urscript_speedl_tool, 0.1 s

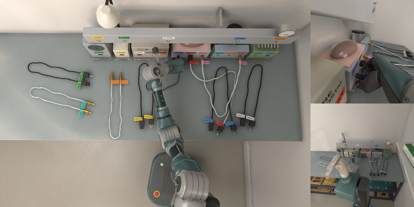R 130 1234 409, 20 82 53, 98 -22 -4, 18, tips 16 24 124, 15 69 125, 6 44 73, -10 39 63, -22 39 59. Base. Camera 2125, 0 99 13, 100 0 0

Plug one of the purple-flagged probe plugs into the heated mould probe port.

speedl(in_tool([0.001, -0.007, -0.003, -0.37, -0.16, -0.54]), a=5)
rq_move(209)
set_thumb([0.000, 0.000, 0.000])
set_index([0.000, 0.000, 0.000])
set_middle([0.000, 0.000, 0.000])
set_ring([0.000, 0.000, 0.000])
set_little([0.000, 0.000, 0.000])
set_base([0.000, 0.000, 0.00])
